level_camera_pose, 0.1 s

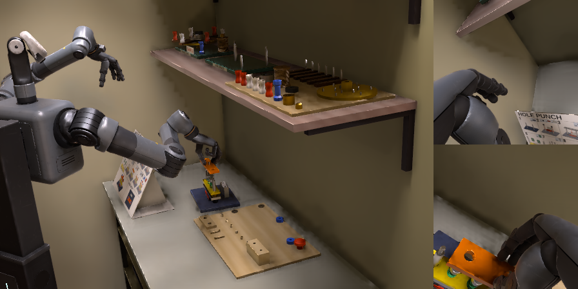R -90 765 2000, 1 100 1, 98 -1 19, 22, tips 14 28 123, 25 64 124, 6 69 124, -13 42 57. L -471 423 2106, 0 100 0, -49 0 -87, 96, tips 17 13 122, 29 -106 123, 6 -107 125, -18 -107 121. Base. Camera 1779, -2 33 94, 100 7 0
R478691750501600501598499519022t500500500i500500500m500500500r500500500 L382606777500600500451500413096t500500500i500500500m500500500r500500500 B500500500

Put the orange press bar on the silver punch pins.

R476693757502600501598498518008t507533486i499484494m500483493 L382606776
